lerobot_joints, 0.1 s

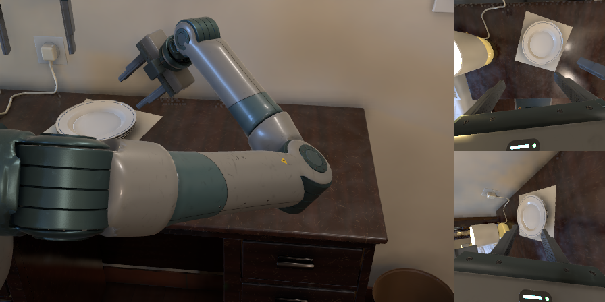R joints 54 42 -41 104 78 -71 76, 691 -150 162, 37 63 -68, -34 -59 -73, 61. L joints 100 15 -83 77 -83 101 -110, 669 42 266, 0 0 -100, 12 -99 0, 128. Torso joints 643. Camera -410 -477 778, 82 9 -57, 11 -99 0
{"right_j1.pos": 53.6, "right_j2.pos": 41.7, "right_j3.pos": -40.6, "right_j4.pos": 104.2, "right_j5.pos": 78.1, "right_j6.pos": -70.9, "right_j7.pos": 76.4, "right_grip.pos": 48, "left_j1.pos": 100.3, "left_j2.pos": 15.4, "left_j3.pos": -83.4, "left_j4.pos": 77.0, "left_j5.pos": -82.5, "left_j6.pos": 101.0, "left_j7.pos": -110.1, "left_grip.pos": 100, "t1.pos": 643.3}

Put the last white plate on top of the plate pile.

{"right_j1.pos": 56.8, "right_j2.pos": 41.2, "right_j3.pos": -40.0, "right_j4.pos": 104.1, "right_j5.pos": 79.9, "right_j6.pos": -73.6, "right_j7.pos": 77.5, "right_grip.pos": 75, "left_j1.pos": 100.3, "left_j2.pos": 15.4, "left_j3.pos": -83.4, "left_j4.pos": 77.0, "left_j5.pos": -82.5, "left_j6.pos": 101.0, "left_j7.pos": -110.0, "left_grip.pos": 100, "t1.pos": 643.2}
